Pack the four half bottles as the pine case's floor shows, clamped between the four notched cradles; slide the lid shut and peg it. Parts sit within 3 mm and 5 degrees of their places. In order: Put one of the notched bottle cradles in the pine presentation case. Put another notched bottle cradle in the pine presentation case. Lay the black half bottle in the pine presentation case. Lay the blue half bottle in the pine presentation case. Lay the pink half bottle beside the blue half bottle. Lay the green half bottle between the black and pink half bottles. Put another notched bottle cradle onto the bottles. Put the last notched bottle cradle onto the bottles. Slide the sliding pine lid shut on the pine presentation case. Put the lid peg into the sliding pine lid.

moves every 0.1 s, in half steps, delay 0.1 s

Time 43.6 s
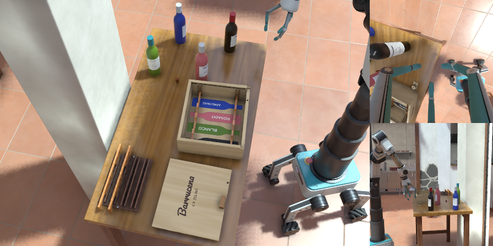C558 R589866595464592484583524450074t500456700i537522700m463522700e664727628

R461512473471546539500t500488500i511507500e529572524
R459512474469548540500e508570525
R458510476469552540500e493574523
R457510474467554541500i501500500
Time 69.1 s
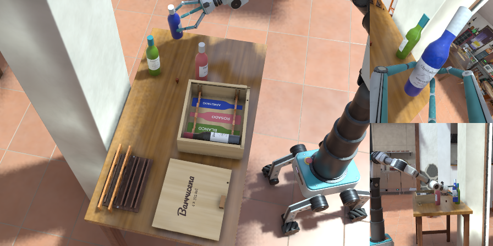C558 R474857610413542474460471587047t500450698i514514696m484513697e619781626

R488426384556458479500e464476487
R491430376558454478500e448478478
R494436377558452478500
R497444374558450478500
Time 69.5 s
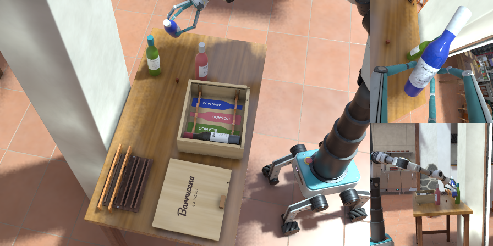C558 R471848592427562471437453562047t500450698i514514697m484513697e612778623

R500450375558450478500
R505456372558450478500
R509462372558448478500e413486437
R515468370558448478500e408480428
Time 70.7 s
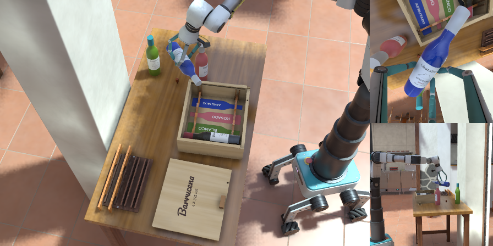C558 R483843534472596505419479445047t500449698i515513697m485513697e574771586

R573532405548440473500
R581540417545440472500
R587548432543440471500i500472494
R592554447540442469500
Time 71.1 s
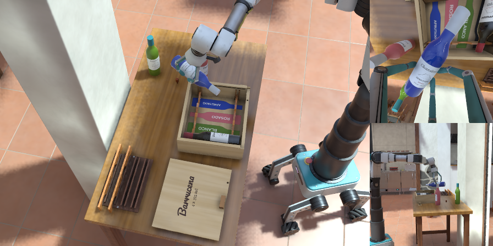C558 R495850520481595523442508419047t500450698i515513697m485513697e568771572

R593558464536444471500
R592558479533450472500
R580550492527460474500
R565540499521468480500e497514484
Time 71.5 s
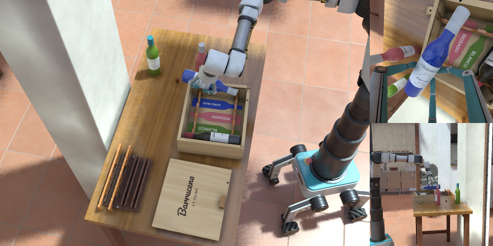C558 R510860516487592537472532410047t500450698i515514697m485513697e566774566

R542522500513480487500e499508492
Re498500494
hold
hold
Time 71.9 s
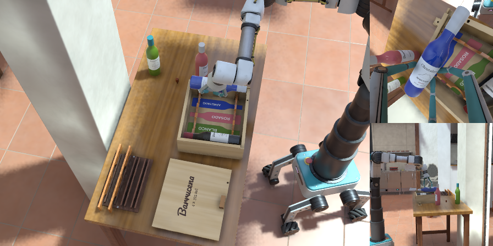C558 R516864516489590542485540410047t500450698i516514697m485513697e566775565

R504494499502500499500
hold
R503496497
R503506497502498499500
R501520496
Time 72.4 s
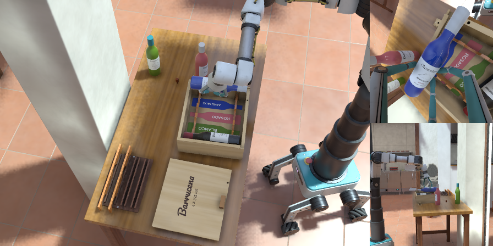C558 R516865517489590542485541410047t500450698i515514697m485513697e566775564

R501536497503498501500
R501550497503498501500
R503562497
R503568497
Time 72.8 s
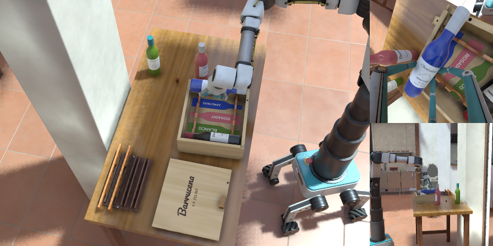C558 R516872516489590543486541410047t500450698i515514697m485513697e566780562

R504570499
R503566497
R504556499e503530484
R503544497e501520485
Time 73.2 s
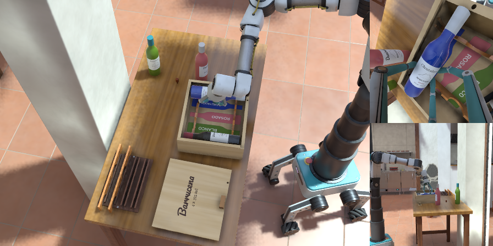C558 R516884516488590543487541410047t500450698i515514697m485513697e566786560

R504530499
R503520497
R504512499
R504506499
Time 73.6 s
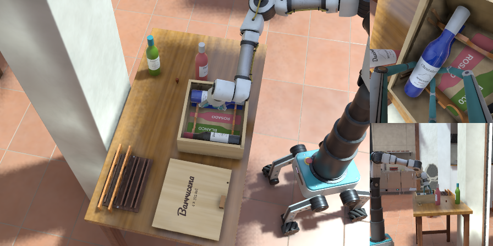C558 R516890516488590543487541410047t500450698i515514697m485513697e566788558

hold
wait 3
R502496499
R500498500
hold
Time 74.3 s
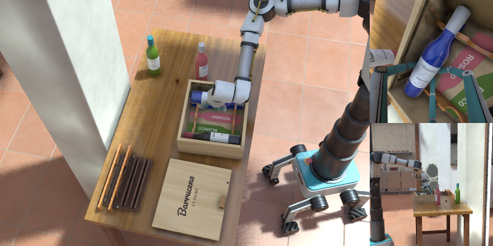C558 R516891516488590543487541410047t500450698i516514697m485513697e566789558

hold
R501494497
hold
hold
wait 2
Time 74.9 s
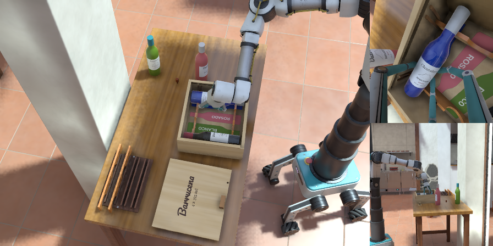C558 R516891516488590543487541410048t500450698i516514697m486513697e566789558

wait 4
R504498499t500531495i498484497m504485497
Rt500507499i500496499m500496499
Rt500499500i501500500m499500500
Rt500498500m498500500
Rt500498500i502500500m497500500
hold
R501492497i502500500
R499480492i502499500
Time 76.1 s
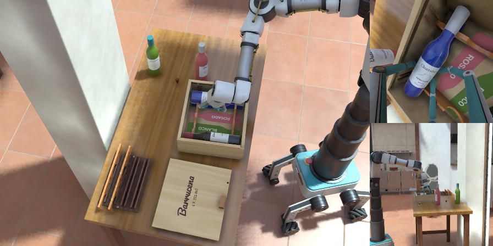C558 R516891516488589543487542410054t500446698i517516697m483515697e566789558

R497460484i502499500
R498438475t500501500
R497420472498500501500t500502500
R497404478496502499500t500504501i506502501m494502502
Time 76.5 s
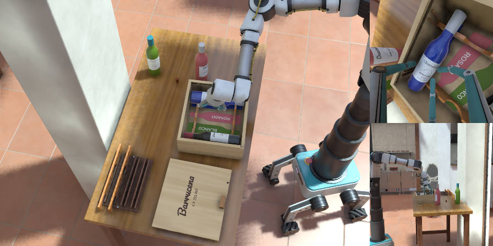C558 R515883513488590543487541410054t500447698i519515697m483514697e566785557

R496390495494504500500t500500501i515506501m483507502e497446528
R498378518489506504500t500493501i522510502m477510502e506436559
R501370540482508510500t500487500i522511501m477511501e516432590
R508368561475512519500t500487501i518509501m482509501e538438631
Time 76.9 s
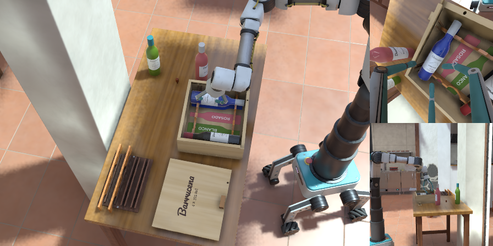C558 R514865514487592538483536408089t500441699i541525700m460524699e566776566

R515376573469512532500t500493500e560450657
R521392580464512544500t500499500i505502500e584468672
R527414579463510553500t500503500e600484669
R529440572466510556500t500504500
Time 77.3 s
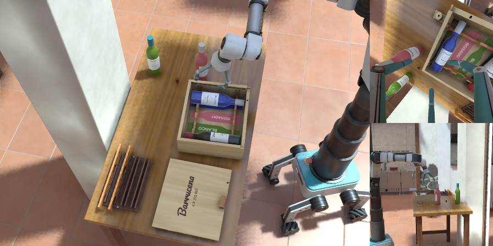C558 R515847526469593522472513405108t500436699i551529700m450529700e577769592

R530466562469506557500t500505500
R528484550475504555500t500504500m499500500
R527498542480502551500
R525506536484500546500
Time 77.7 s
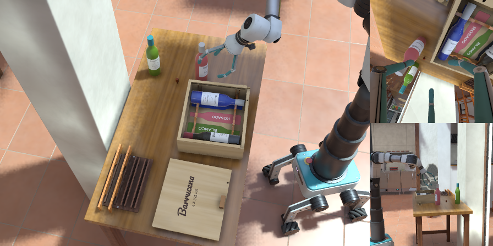C558 R517843535442581509469488406105t500441700i551529700m449529700e594773611

R522516533487498542500
R519520531489496542500
R519526531493494541500
R519530530495494540500
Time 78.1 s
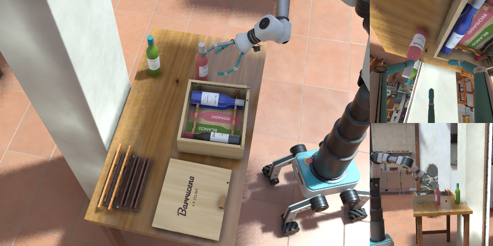C558 R518845540425566503474475407105t500441700i551529700m449529700e606779620

R519536530496494537500
R517542530498492537500
R515550533502490537500
R515558533507488538500e529518511
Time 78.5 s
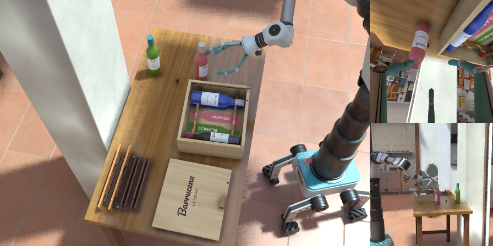C558 R520851546413549500483470406105t500441700i551529700m449529700e614783623

R514570535511484538500e515522501
R514584540519482538500
R514596542525478536500
R512602542533476533500
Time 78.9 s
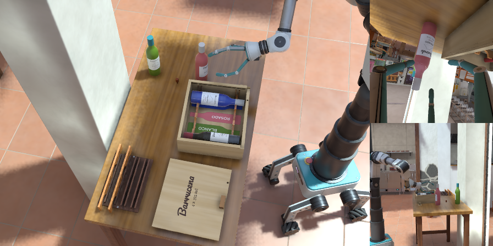C558 R521863552405530495497476403105t500441700i551529700m449529700e615788623

R509600539537476528500
R507586532537480521500
R506564523530484515500
R505538513
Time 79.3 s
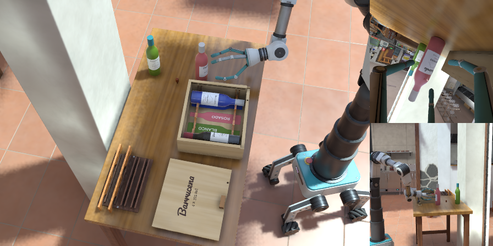C558 R522877558402518488511496401105t500441700i551529700m449529700e613795619

R502516506510496503500
hold
hold
hold
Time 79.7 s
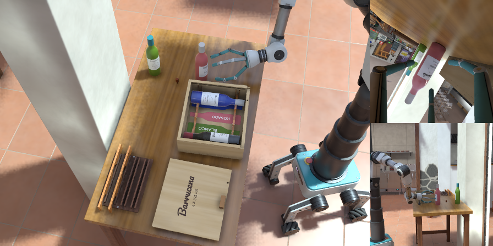C558 R522880559402517487513500401105t500441700i551529700m449529700e612796619

hold
hold
hold
R502496499
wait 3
R490498495
R478498493
R461502490e478502486
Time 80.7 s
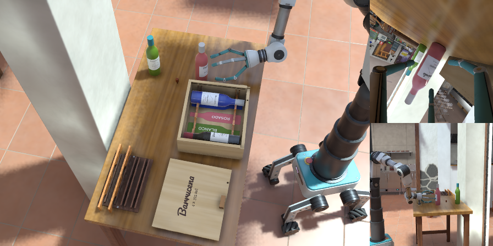C558 R521879558402517487513500401105t500441700i551529700m449529700e612796618

R450504490
R446506489
R450506490
R459504493
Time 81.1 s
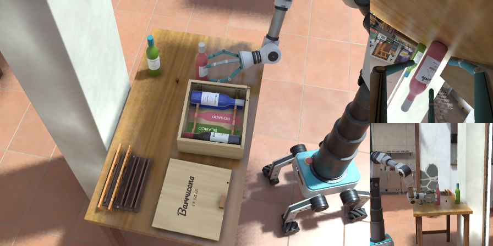C558 R513881557402517487513500401105t500441700i551529700m449529700e608798615

R471502495
R484498495
R493498498
hold
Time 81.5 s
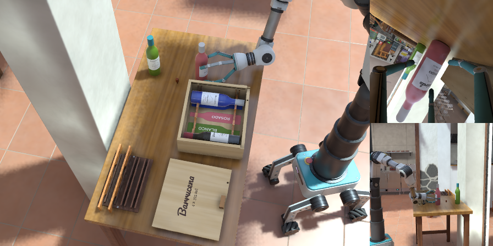C558 R508881556402517487513500401105t500441700i551529700m449529700e606799614

Rt500503500i498499500m502499500
Rt500505500i496498500m504498500
Rt500505500
Rt500505500i496498500m504498500
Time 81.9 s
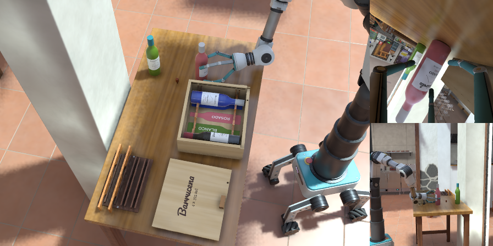C558 R507882556402517487513500401099t500445700i548528700m452528700e606799614

Rt500505500i496497500m504498500
Rt500505500i496497500m504498500
Rt500505500i496497500m504497500
Rt500505500i496498500m504497500
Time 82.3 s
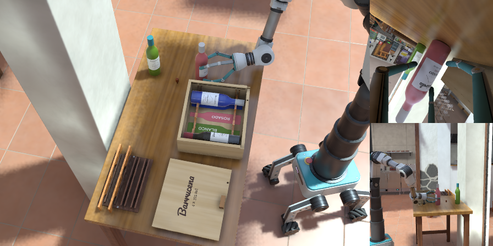C558 R507882556402517487513500401088t500451700i544525700m456526700e606799614

Rt500505500i496498500m504497500
Rt500501500i496498500m504498500
Rt500499500i496498500m505498500
Ri496497500m505498500
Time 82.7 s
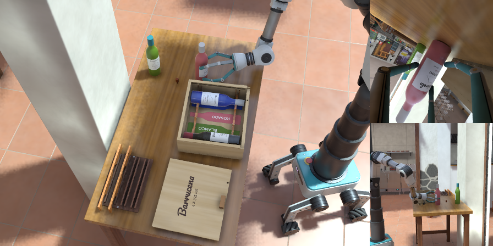C558 R507882557402517487513500401078t500454700i539523700m461523700e606799614

Ri496497500m505497500
Ri496497500m504497500
Ri501500500m504497500
Rt500513498i486491497m514491497
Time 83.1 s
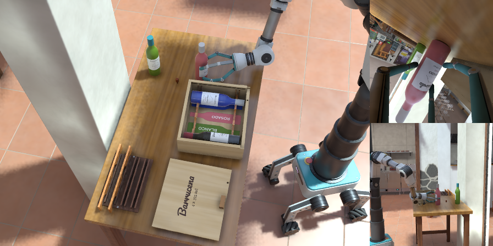C558 R508882556402517487513500401073t500452700i536521700m466520700e606799614

Rt500526495i470482491m529483491
Rt500537491i459476485m539476485
Rt500537491i470476489m531475487
Rt500543489i480473492m521471490
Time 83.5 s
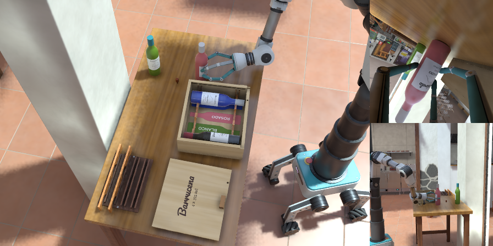C558 R507882556402518487513500401048t500455699i513519695m487519696e606799614

Rt500539491i490472494m513470491
Ri491471493m512469491
Ri492470493m512468491
Rt500540490i493470493m510468491
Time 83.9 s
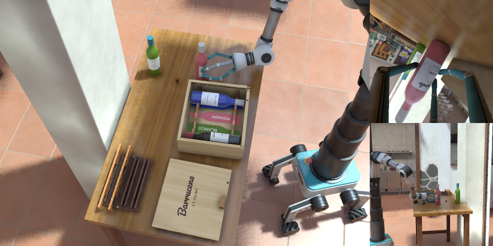C558 R507882556402518487513500401047t500454699i513517696m486518696e606799614

Ri494470493m509468491
Ri496470494m508468491
Ri497471495m507468492
Ri499470495m505468492
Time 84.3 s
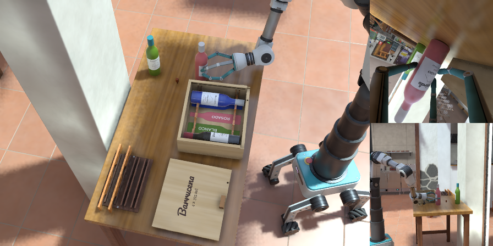C558 R507882556402518487513500401047t500452699i514515696m486515697e606799614

R504494499i500470495m504468492
R504480499
R501462497502502499500
R501442497502506495500
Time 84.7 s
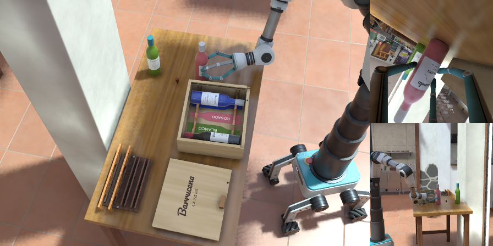C558 R508880557403518488513500401047t500450698i517513697m488514696e607798615

R500430494506510492500m501470493
R503430490511516482500e509458520
R502436487515520476500
R500444483517522469500i496473493m500470494
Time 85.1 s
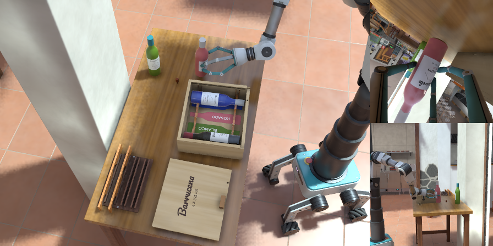C558 R507871556404527496505503400047t500450698i517513697m488514696e608791618

R502454480518522466500
R505456477519522464500
R505456473519520462500
R508456468519518462500
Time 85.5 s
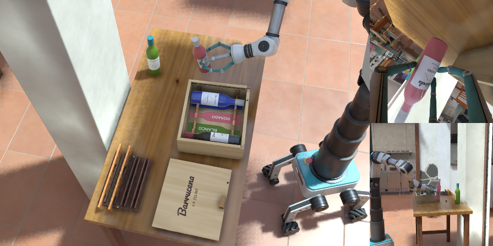C558 R507865555412545511494513401047t500450698i517513697m488514696e605788617

R509456465518518460500
R512458460519516457500
R512458456519514456500e435470453
R515458446516510454500e434466449
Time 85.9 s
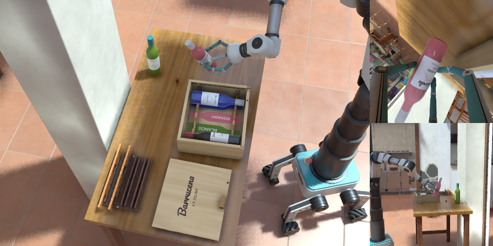C558 R509861550426563524489525404047t500450698i517513697m488514696e596784610

R517460439513508453500e432460443
R520460430513506451500
R522464423510504450500
R526468411507502447500t500545490m499470493
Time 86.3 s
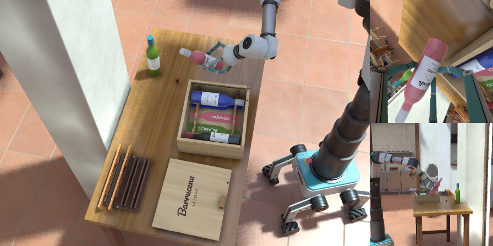C558 R513857540447578532494534406047t500450698i517513697m487514697e584779600

R531474399504504444500
R537484386499506443500
R537492375497512442500e434486381
R540506370495520442500e437496365
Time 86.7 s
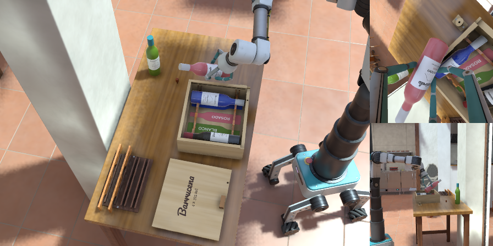C558 R519856524475591533501535406047t500450698i517513697m487514697e573775583

R537516369496528444500
R535526380498536450500
R530532397500540456500
R522528423502536468500e481516395
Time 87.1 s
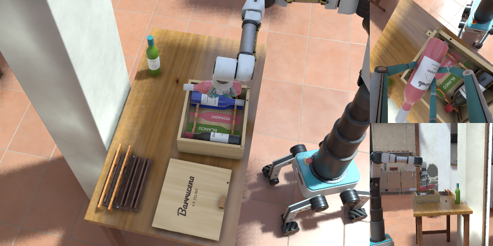C558 R527860504509594533494534406047t500450698i516513697m487514697e565778560

R518522447503530478500e487502420
R509510470502520489500e491488448
hold
hold
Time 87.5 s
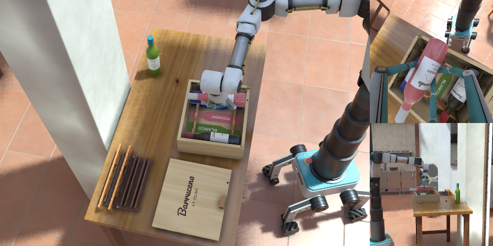C558 R529864497523592532485536408047t500450698i516513696m486514697e563778549

hold
hold
hold
R501502497503502501500
R501514497503504501500
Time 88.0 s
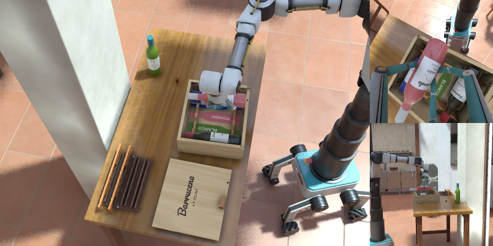C558 R529864497523592532485536408047t500450698i516513696m486514697e563778549

R501530497503504501500
R501544497503504501500
R501558497
R501566497
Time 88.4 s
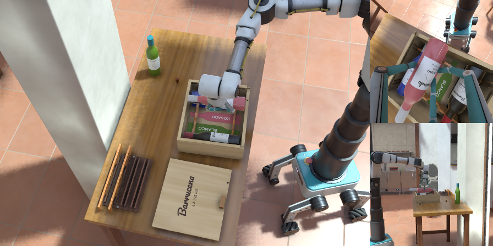C558 R529871497524592532483537409047t500450698i516513696m486514697e563782547

R501572497
R503572497
R504564499
R504552499e506528481
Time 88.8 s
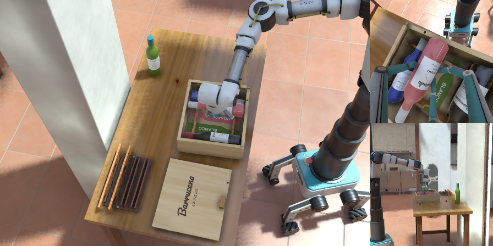C558 R529884497524592532483537409047t500450698i516514696m486514697e565789544

R504538499e504520482
R501524497e503512484
R501516497e502510489
R502508499e501508491
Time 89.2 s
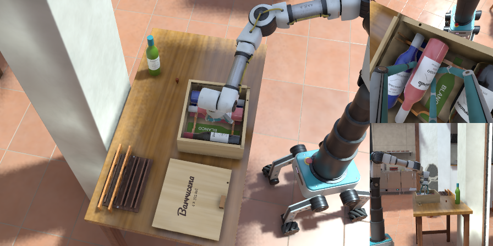C558 R529890497524592532482537409047t500450698i516514696m486514697e565792542

R504502499e499506492
Re500502494
hold
hold
R504500499t500523497i496490498m502487498
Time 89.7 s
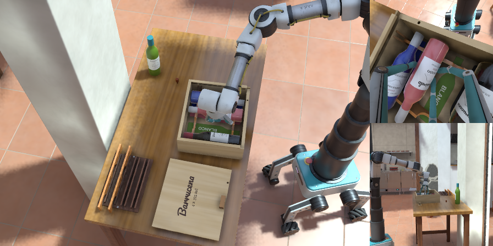C558 R529891497524592532482537409047t500450698i516514696m486514697e565792542

Rt500501500i500500501m500500501
Rt500499500i501500500m499500500
Rt500498500i502500500m498500500
Rt500499500i503500500
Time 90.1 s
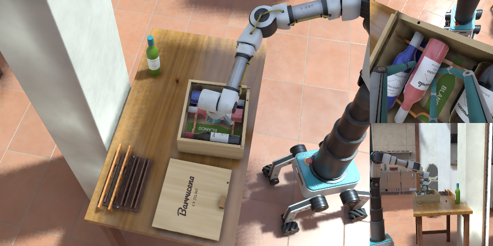C558 R529891497524592532482537409051t500448698i516515696m486516697e565792542

R502498499m498500500
R501488496
R501472489i502499500m498499500
R500450481
R499430473m499499499
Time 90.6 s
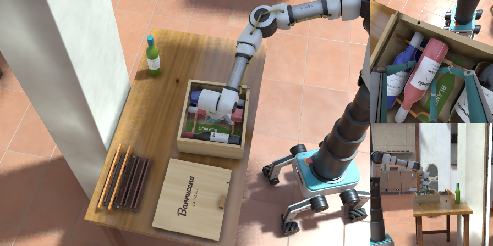C558 R529889496524592532482537409054t500447698i519515697m483516697e565791541

R497416473497504503500t500501500i502501500m497500500
R495408480490512508500t500503501i510504502m490503502e490452531
R492408496482522515500t500497501i518508502m480508502
R492410513472534524500t500491501i522510502m477510502
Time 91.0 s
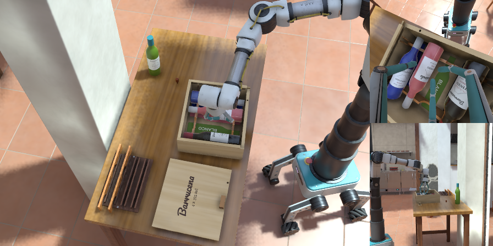C558 R528877492522593529478534408061t500449699i525517698m477517698e564784546

R488416527464544529500t500487500i519509501m479509501
R484422535459552533500t500492500
R481432538456558532500t500498500i506503500
R479440537454560533500t500503500
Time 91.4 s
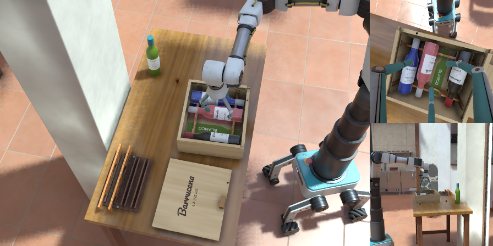C558 R524864495510599506453510413102t500436699i547527699m453527700e568779571

R477448538455560530500t500504500e564498639
R473454539455560530500t500505500e572504630
R471460538455562528500t500504500e573510614
R467470539454562526500t500503500e579520606
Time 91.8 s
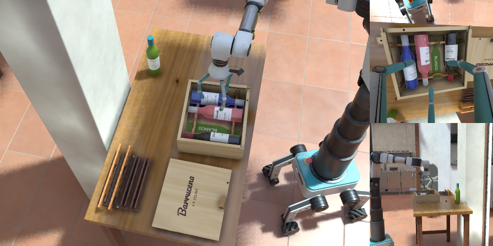C558 R518856500490598480427480435100t500442699i548528699m452528700e578779592

R465478540453562524500t500502500e579522595
R461482541453562523500
R462488543452562521500
R460494543454560520500
